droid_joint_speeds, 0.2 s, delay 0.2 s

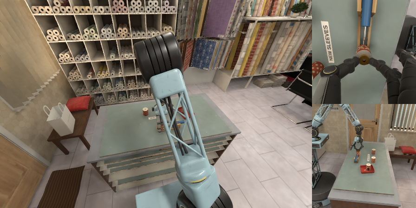R joints -21 32 -29 114 23 42 161, 636 -27 968, -5 0 -100, -100 5 5, 23, tips 0 -24 175, 30 94 176, 0 22 178, -30 95 176. Torso joints 532. Base. Camera 22 181 1693, 74 -21 -64, -27 -96 0

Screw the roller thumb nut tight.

[0.00, 0.00, -0.02, 0.00, 0.03, 0.01, -0.04, 0.82, 0.000, -0.006, 0.001, 0.000, 0.000, 0.000, 0.000, 0.006, 0.001, 0.000, 0.000, 0.000, 0.001, 0.000, 0.000, 0.00]
